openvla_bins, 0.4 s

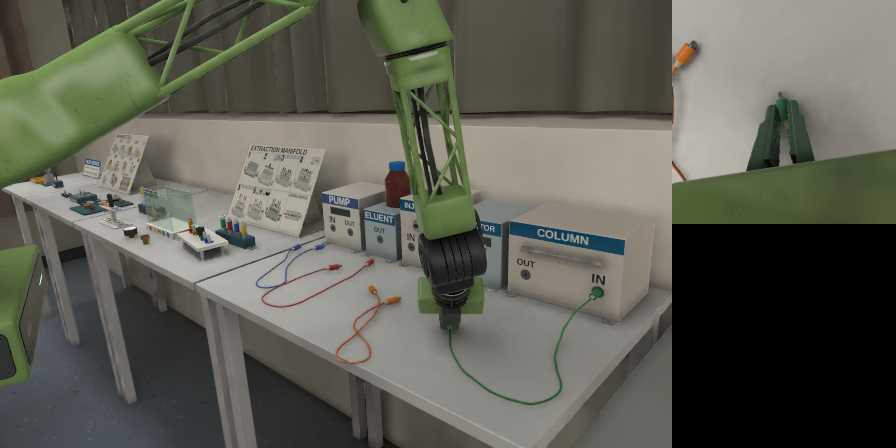R 220 196 987, 16 62 77, 98 -3 -18, 12. Base. Camera 489, -8 -96 -28

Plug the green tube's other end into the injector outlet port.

127 110 124 128 133 129 0 128 128 128
